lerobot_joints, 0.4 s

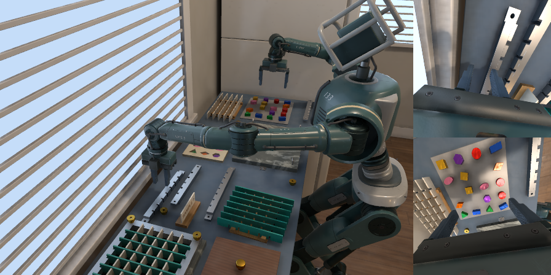R joints 96 84 -81 109 -85 104 -63, 373 -428 156, 0 -1 -100, -100 2 0, 110. L joints 91 25 -104 37 102 -83 -80, 635 308 41, 0 0 -100, -100 1 0, 36. Torso joints 286. Base. Camera 154 1189 799, 28 -81 -51, -95 -32 -1
{"right_j1.pos": 95.6, "right_j2.pos": 83.9, "right_j3.pos": -80.6, "right_j4.pos": 108.9, "right_j5.pos": -84.9, "right_j6.pos": 104.1, "right_j7.pos": -63.4, "right_grip.pos": 100, "left_j1.pos": 91.2, "left_j2.pos": 25.2, "left_j3.pos": -104.2, "left_j4.pos": 36.6, "left_j5.pos": 101.8, "left_j6.pos": -83.0, "left_j7.pos": -80.1, "left_grip.pos": 33, "t1.pos": 286.4, "forward.pos": 0.0, "left.pos": 0.0, "turn_left.pos": 0.0}

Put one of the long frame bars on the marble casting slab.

{"right_j1.pos": 95.6, "right_j2.pos": 83.9, "right_j3.pos": -80.6, "right_j4.pos": 108.9, "right_j5.pos": -84.9, "right_j6.pos": 104.1, "right_j7.pos": -63.5, "right_grip.pos": 100, "left_j1.pos": 93.8, "left_j2.pos": 34.3, "left_j3.pos": -107.3, "left_j4.pos": 48.9, "left_j5.pos": 102.4, "left_j6.pos": -80.8, "left_j7.pos": -79.0, "left_grip.pos": 33, "t1.pos": 286.7, "forward.pos": 0.0, "left.pos": 0.0, "turn_left.pos": 0.0}
